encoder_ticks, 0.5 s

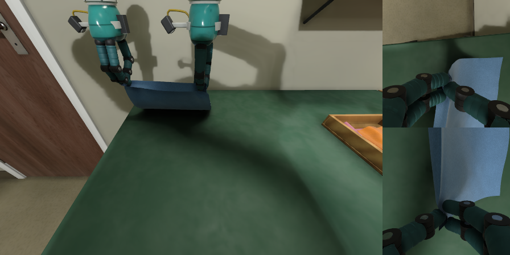R joints 85 27 -66 73 -101 91 -110, 520 -24 140, 3 0 -100, 99 -15 3, 0, tips 0 -9 143, 12 4 145, -12 5 144. L joints 83 45 -70 73 -94 88 36, 553 177 140, -1 0 -100, 99 -14 -1, 0, tips 0 6 142, 12 -5 144, -12 -7 145. Torso joints 486. Base. Head 0 40. Camera 193 0 272, 76 0 -64, 0 -100 0
3015,2355,1297,2874,894,3088,793,0,0,-9,143,12,4,145,-12,5,144,2992,2555,1255,2873,983,3045,2461,0,0,6,142,12,-5,144,-12,-7,145,486,0,0,2048,2049,2504

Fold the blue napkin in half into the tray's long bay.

3029,2400,1352,3016,927,3173,1031,0,0,2,138,12,-5,141,-12,-4,140,3050,2551,1271,2859,1015,3103,2320,0,0,-4,137,12,1,141,-12,3,141,486,0,0,2048,2048,2504
